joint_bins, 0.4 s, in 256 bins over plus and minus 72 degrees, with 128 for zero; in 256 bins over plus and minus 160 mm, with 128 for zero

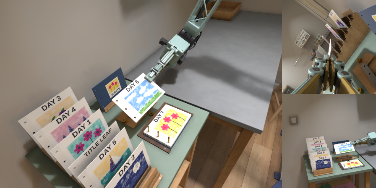R joints 21 68 86 79 89 89, 902 20 156, 19 97 -11, 42 -18 -89, 1. Torso joints 163. Base. Camera 664 544 574, 36 -66 -66, -90 -42 -7

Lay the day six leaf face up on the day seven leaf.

133 132 140 121 129 150 0 128 128 128 128
